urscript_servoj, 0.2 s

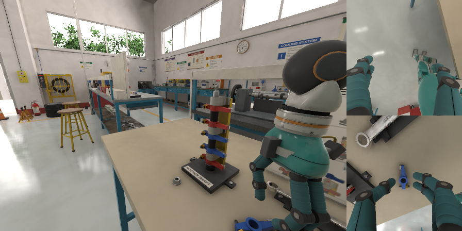R joints 82 60 -81 113 85 -72 -119, 403 -155 62, -1 7 -100, -98 -18 0, 37, tips 0 -27 145, 12 26 147, -12 26 147. L joints 91 115 -54 126 -58 102 -42, 271 381 344, 0 1 -100, 16 -99 -1, 126, tips 0 75 145, 12 -74 147, -12 -74 147. Torso joints 478. Base. Head 5 15. Camera 201 8 281, 96 8 -26, 9 -100 0
servoj([1.4226, 1.0437, -1.4176, 1.9766, 1.4761, -1.2607, -2.0852]) # right
rq_move(181) # right
set_thumb([0.000, -0.027, 0.145]) # right
set_index([0.012, 0.026, 0.147]) # right
set_middle([-0.012, 0.026, 0.147]) # right
servoj([1.5853, 2.0075, -0.9431, 2.1999, -1.0136, 1.7763, -0.7336]) # left
rq_move(0) # left
set_thumb([0.000, 0.075, 0.145]) # left
set_index([0.012, -0.074, 0.147]) # left
set_middle([-0.012, -0.074, 0.147]) # left
set_torso([0.478])
set_base([0.000, 0.000, 0.0000])
set_head([0.0858, 0.2600])

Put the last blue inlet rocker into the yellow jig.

servoj([1.3985, 1.0315, -1.4289, 1.9580, 1.4501, -1.2420, -2.0846]) # right
rq_move(197) # right
set_thumb([0.000, -0.023, 0.145]) # right
set_index([0.012, 0.021, 0.147]) # right
set_middle([-0.012, 0.021, 0.146]) # right
